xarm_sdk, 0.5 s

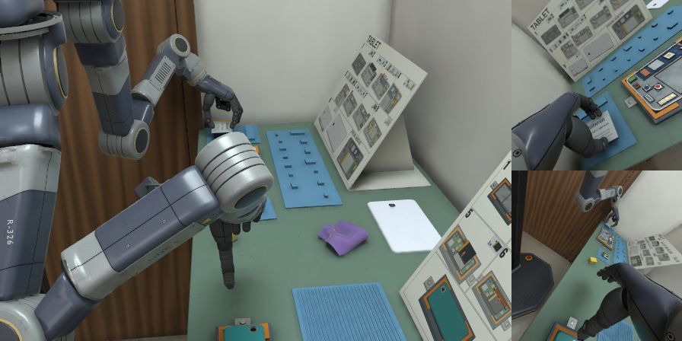R 318 -184 115, 0 9 -100, 3 100 9, 96, tips 15 -12 123, 21 106 124, 4 106 125, -13 107 122, -28 104 102. L 315 526 48, 1 0 -100, -100 -1 -1, 41, tips 14 -19 124, 24 -73 125, 6 -76 125, -10 -40 59, -21 -39 53. Base. Camera 324 -816 559, 5 90 -44, 100 -7 -3
right.set_servo_cartesian([318.3, -184.3, 114.9, 175.1, -0.1, 178.5])
right.set_gripper_position(850)
right.move_thumb(15.0, -12.3, 123.0)
right.move_index(21.1, 105.7, 124.2)
right.move_middle(3.8, 106.1, 125.1)
right.move_ring(-12.5, 106.7, 121.6)
right.move_little(-28.1, 104.4, 102.2)
left.set_servo_cartesian([315.3, 525.9, 47.9, -179.4, 0.1, -89.2])
left.set_gripper_position(362)
left.move_thumb(14.0, -18.7, 124.3)
left.move_index(24.0, -73.1, 125.4)
left.move_middle(6.4, -76.2, 125.5)
left.move_ring(-9.8, -40.3, 58.6)
left.move_little(-21.2, -39.3, 53.4)
base.move(0.0, 0.0, 0.0)

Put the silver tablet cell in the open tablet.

right.set_servo_cartesian([318.3, -184.9, 114.8, 174.9, -0.1, 178.5])
right.move_thumb(14.9, -12.0, 123.1)
right.move_index(21.1, 105.6, 124.3)
right.move_middle(3.8, 106.2, 125.0)
right.move_ring(-12.6, 106.7, 121.6)
left.set_servo_cartesian([321.8, 418.7, 54.4, -179.5, 0.0, -89.2])
left.set_gripper_position(232)
left.move_thumb(16.1, -36.0, 120.7)
left.move_index(22.8, -63.7, 123.5)
left.move_middle(6.1, -66.5, 122.7)
left.move_ring(-9.9, -41.2, 57.2)
left.move_little(-21.3, -40.6, 51.7)
